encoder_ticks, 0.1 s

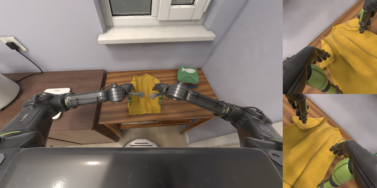R joints 40 43 -64 124 25 -74 58, 418 -100 62, 0 7 -100, 97 26 2, 93, tips 15 -7 124, 21 101 125, 4 100 125, -13 101 122, -28 100 105. L joints 53 37 -80 123 21 -82 79, 419 64 63, 2 -8 -100, -99 10 -3, 93, tips 15 8 124, 21 -101 126, 4 -101 126, -12 -101 122, -27 -97 106. Torso joints 422. Base. Head 0 57. Camera 92 0 597, 54 0 -84, 0 -100 0
2505,2539,1317,3460,2335,1205,2709,93,15,-7,124,21,101,125,4,100,125,-13,101,122,-28,100,105,2649,2466,1133,3445,2286,1121,2951,93,15,8,124,21,-101,126,4,-101,126,-12,-101,122,-27,-97,106,422,0,0,2048,2049,2701

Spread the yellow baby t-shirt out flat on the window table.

2495,2548,1290,3466,2303,1221,2724,93,15,-7,124,21,101,126,4,101,125,-13,101,122,-27,101,104,2629,2465,1117,3450,2250,1121,2961,93,15,7,125,21,-101,126,4,-101,126,-12,-101,122,-28,-101,104,422,0,0,2048,2049,2701
